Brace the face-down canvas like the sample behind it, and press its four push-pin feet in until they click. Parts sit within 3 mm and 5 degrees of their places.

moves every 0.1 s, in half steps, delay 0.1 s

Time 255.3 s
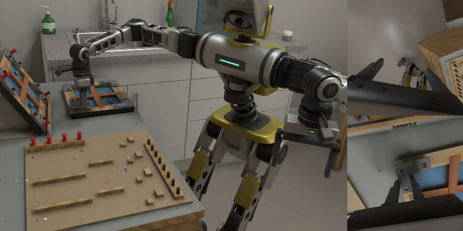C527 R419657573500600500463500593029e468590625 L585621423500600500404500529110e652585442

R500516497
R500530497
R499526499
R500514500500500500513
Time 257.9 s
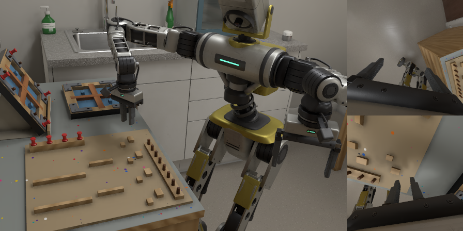C527 R471652529502600504418499557026e452584598 L585621423500600500404500529110e652585442

R574502438503476497500
R567502445501480499500
R556506454500484497500
R532504475499490499500
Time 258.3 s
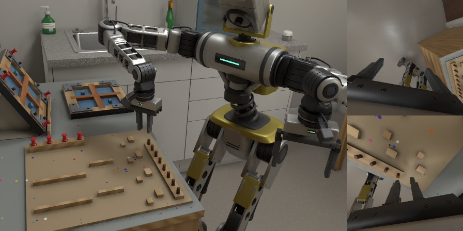C527 R487652516502600507410499543026e448582574 L585621423500600500404500529110e652585442

R510500493
R500500500
hold
hold
hold
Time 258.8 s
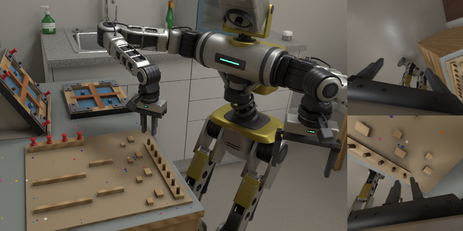C527 R490653514502600506409500541026e448583568 L585621423500600500404500529110e652585442

R500520500
R500538500
R500538500
R500530500
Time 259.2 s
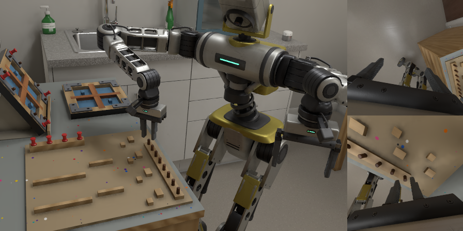C527 R489658514503600506409500541026e448585568 L585621423500600500404500529110e652585442

R500516500
hold
R500500500
R500500500500500500473
hold
